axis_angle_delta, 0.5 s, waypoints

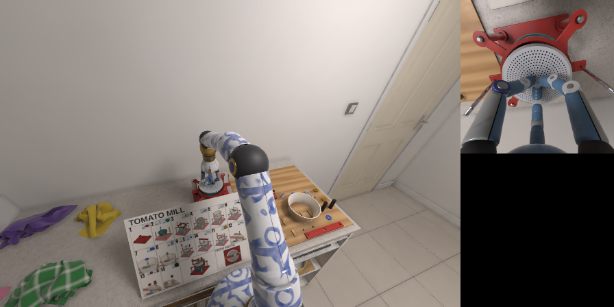R 600 52 1045, 0 2 -100, 64 77 2, 7, tips 0 -12 146, 10 6 145, -10 6 146. Base. Camera 24 125 1621, 78 -24 -57, -30 -96 0

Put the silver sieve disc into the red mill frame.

position: 0.0 0.1 -0.1; gripper: 1.0; thumb: 0.0 2.0 -1.2; index: -2.3 -1.4 -1.7; middle: 2.4 -1.4 -1.8
base: 0.0 0.0 0.0
